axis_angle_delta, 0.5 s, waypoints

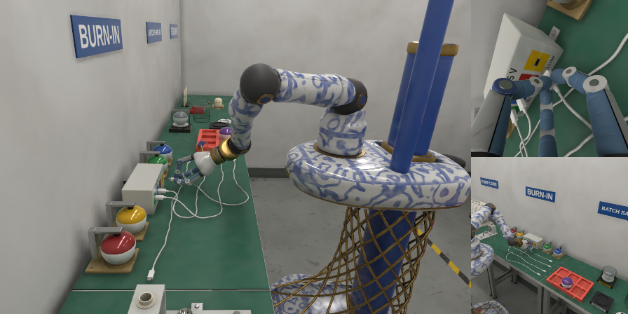R 585 -64 48, 85 -3 -53, -53 2 -85, 6, tips 0 -6 141, 14 2 144, -13 2 145. Base. Camera 441 946 535, -5 -93 -37, -100 4 4

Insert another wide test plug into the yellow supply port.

position: 1.6 -0.2 0.3; rotation: -0.18 0.63 0.76 3.2; gripper: 0.0; thumb: 0.0 0.0 0.0; index: -1.3 -0.2 -0.6; middle: 1.3 -0.2 -0.6
base: 0.0 0.0 0.0
